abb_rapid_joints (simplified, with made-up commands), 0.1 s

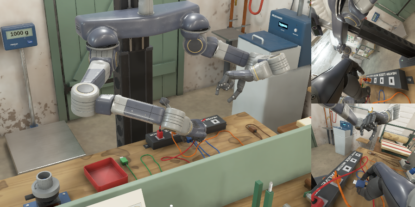R joints 29 84 -97 75 136 -70 -50, 422 -13 54, -42 9 -90, -2 99 11, 9, tips 15 28 125, 15 59 126, 7 44 65, -9 40 57, -21 40 52. L joints 59 71 -67 89 136 -109 -107, 363 175 161, 1 -57 -82, 81 48 -33, 25, tips 15 -19 124, 15 -74 126, 6 -44 74, -10 -40 66, -21 -39 59. Torso joints 470. Base. Camera 1516 -717 900, -78 40 -48, 46 89 0
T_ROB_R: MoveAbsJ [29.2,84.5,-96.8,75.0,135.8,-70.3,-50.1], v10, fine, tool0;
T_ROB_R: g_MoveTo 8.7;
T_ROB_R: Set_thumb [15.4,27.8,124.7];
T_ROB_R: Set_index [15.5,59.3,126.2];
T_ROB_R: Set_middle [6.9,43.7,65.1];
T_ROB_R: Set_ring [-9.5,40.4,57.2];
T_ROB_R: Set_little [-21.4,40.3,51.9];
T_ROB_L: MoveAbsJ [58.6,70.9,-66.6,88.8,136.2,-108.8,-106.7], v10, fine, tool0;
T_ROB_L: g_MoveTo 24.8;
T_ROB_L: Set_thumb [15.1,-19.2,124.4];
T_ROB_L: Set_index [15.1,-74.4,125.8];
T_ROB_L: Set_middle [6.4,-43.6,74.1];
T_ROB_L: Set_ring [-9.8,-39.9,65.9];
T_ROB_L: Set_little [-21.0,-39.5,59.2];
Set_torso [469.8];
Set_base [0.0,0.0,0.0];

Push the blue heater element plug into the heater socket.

T_ROB_R: MoveAbsJ [30.8,84.7,-92.7,77.2,135.7,-72.2,-56.3], v200, fine, tool0;
T_ROB_R: g_MoveTo 0.0;
T_ROB_R: Set_thumb [16.4,43.7,120.6];
T_ROB_R: Set_index [18.5,42.3,120.2];
T_ROB_R: Set_middle [6.9,44.2,63.0];
T_ROB_R: Set_ring [-10.5,41.4,56.4];
T_ROB_R: Set_little [-21.1,40.4,51.5];
T_ROB_L: MoveAbsJ [59.5,72.3,-67.6,86.6,135.3,-108.6,-103.2], v100, fine, tool0;
T_ROB_L: g_MoveTo 25.0;
T_ROB_L: Set_thumb [14.9,-19.2,124.4];
T_ROB_L: Set_index [15.0,-74.2,125.8];
T_ROB_L: Set_middle [6.4,-43.7,73.7];
T_ROB_L: Set_ring [-9.8,-39.8,65.8];
T_ROB_L: Set_little [-21.5,-39.5,58.6];
